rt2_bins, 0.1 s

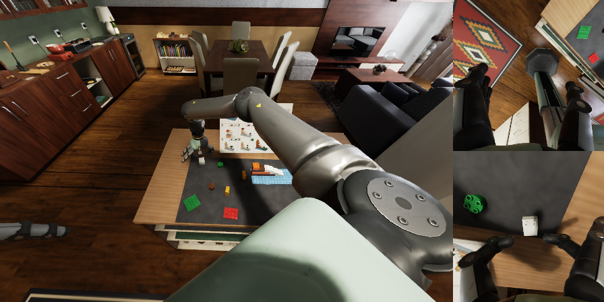R 664 -223 67, -1 2 -100, 32 95 1, 44, tips 0 -32 129, 23 102 129, 0 30 131, -23 102 129. L 352 251 417, 0 -1 -100, 0 -100 1, 126, tips 0 76 145, 23 -74 147, 0 -74 147, -23 -74 147. Base. Head -33 48. Camera 123 -41 723, 56 -36 -74, -54 -84 0

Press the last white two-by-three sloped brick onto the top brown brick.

0 129 129 127 128 128 128 166 128 128 128 128 128 128 128 128 128 128 128 128 128 128 128 128 128 128 0 128 128 128 128 128 128 128 128 128 128 128 128 128 128 128 128 128
